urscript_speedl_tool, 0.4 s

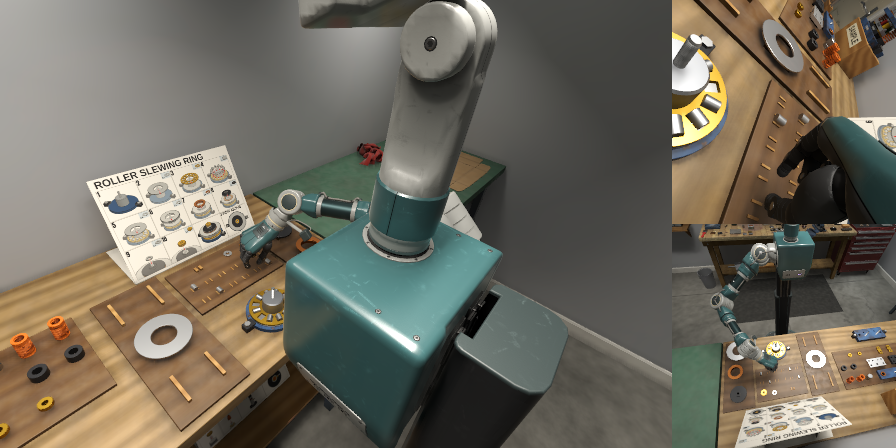R -166 701 772, -17 98 14, -76 -4 -65, 10, tips 15 30 125, 15 64 125, 6 44 71, -10 41 63, -22 40 58. Base. Camera 757, 6 57 82, 99 -11 0

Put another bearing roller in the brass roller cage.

speedl(in_tool([-0.123, -0.024, 0.046, -0.07, -0.54, -0.34]), a=5)
rq_move(229)
set_thumb([0.000, 0.000, 0.000])
set_index([0.000, 0.000, 0.000])
set_middle([0.000, 0.000, 0.005])
set_ring([0.001, 0.000, 0.005])
set_little([0.002, 0.001, 0.002])
set_base([0.000, 0.000, 0.000])
